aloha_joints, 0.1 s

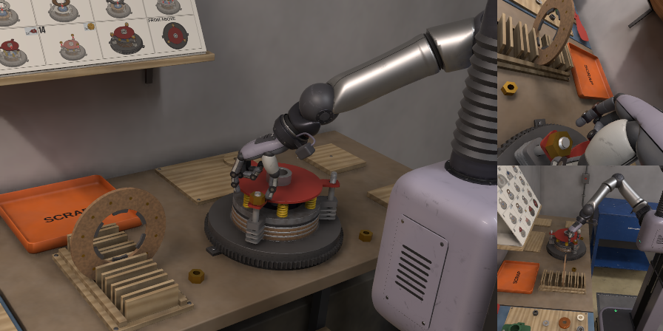R joints 134 36 36 113 -84 -23 31, 497 -56 137, 1 0 -100, 79 61 1, 29, tips 13 10 104, 12 68 106, 6 36 62, -8 34 55. Torso joints 780. Base. Camera -341 631 676, 71 -57 -41, -60 -80 8
[2.337, 0.627, 0.633, 1.964, -1.474, -0.408, 0.545, 0.36, 0.013, 0.010, 0.104, 0.012, 0.068, 0.106, 0.006, 0.036, 0.062, -0.008, 0.034, 0.055, 0.780, 0.000, 0.000, 0.000]

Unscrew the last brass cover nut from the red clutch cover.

[2.269, 0.574, 0.688, 1.852, -1.388, -0.424, 0.463, 0.36, 0.013, 0.011, 0.104, 0.012, 0.068, 0.106, 0.005, 0.037, 0.062, -0.008, 0.034, 0.056, 0.780, 0.000, 0.000, 0.000]
